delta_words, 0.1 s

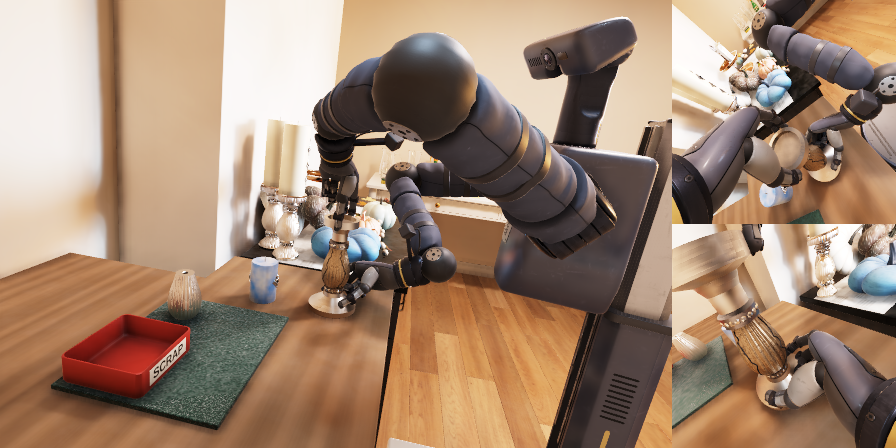R 42 369 797, -73 56 -38, -46 0 89, 41, tips 18 9 125, 17 85 126, 6 44 65, -10 42 59, -22 41 53. L 36 202 794, 0 100 0, -22 0 -98, 67, tips 15 -6 124, 24 -88 125, 6 -88 125, -10 -43 56, -22 -42 51. Camera 397, 3 26 97, 99 -11 0

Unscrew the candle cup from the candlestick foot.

R down 5 away 1 tipright 1 close 15t496506500i498493500m500501499r500501499l500500500 L left 2 down 1 cw 1 open 6t500503500i500496500m500496500r500500500l500500500
